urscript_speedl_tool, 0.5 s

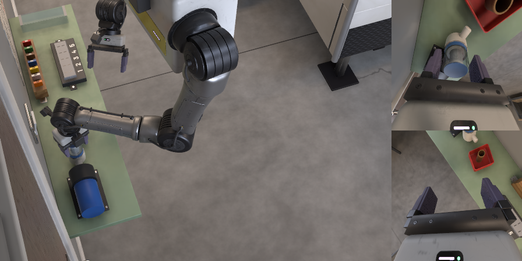R -246 1598 1218, -9 72 -69, -99 0 14, 94. L -342 1699 988, 0 100 0, 75 0 67, 59. Base. Camera 1803, 2 85 52, 100 -2 0

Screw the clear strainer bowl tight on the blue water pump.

speedl(in_tool([0.000, 0.000, 0.000, 0.00, 0.00, 0.00]), a=5) # right
rq_move(0) # right
speedl(in_tool([0.000, 0.000, 0.000, -0.01, -0.01, 0.00]), a=5) # left
rq_move(145) # left
set_base([0.000, 0.000, 0.000])
